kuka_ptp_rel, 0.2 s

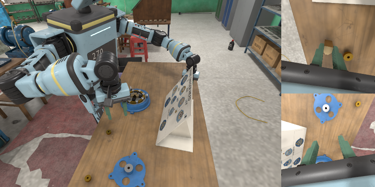R joints 100 60 -81 95 -88 100 79, 462 -378 315, 0 0 -100, -70 -71 0, 50. L joints 77 26 -84 47 79 -74 -65, 582 290 48, 0 -1 -100, -100 -6 0, 21. Torso joints 515. Base. Camera 773 -692 745, -42 67 -62, 87 49 -6

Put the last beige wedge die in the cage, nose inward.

R: PTP_REL {A1 0.00, A2 0.04, A3 0.00, A4 0.07, A5 0.01, A6 -0.01, A7 0.03}
L: PTP_REL {A1 0.92, A2 1.49, A3 0.28, A4 3.11, A5 -0.12, A6 -1.49, A7 1.50}
L: GRIP(1.1)
